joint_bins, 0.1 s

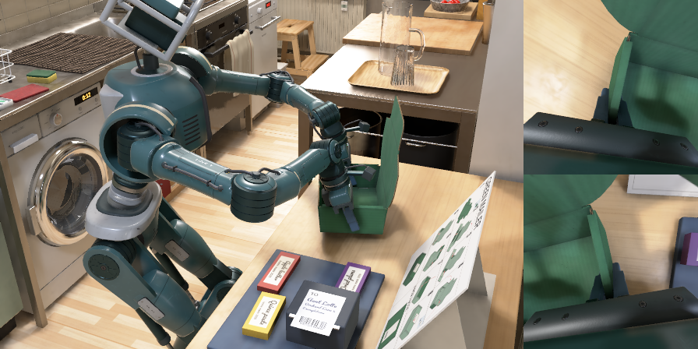R joints 84 33 -93 99 -117 77 70, 534 -116 850, 37 -1 -93, 0 -100 1, 9. L joints 71 32 -77 99 -125 85 64, 535 114 850, 38 -1 -93, 0 -100 1, 9. Torso joints 331. Base. Camera 455 -1406 1682, -10 87 -47, 99 10 -2

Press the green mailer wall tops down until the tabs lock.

128 128 128 128 128 128 128 0 128 128 128 128 128 128 128 0 128 129 122 130
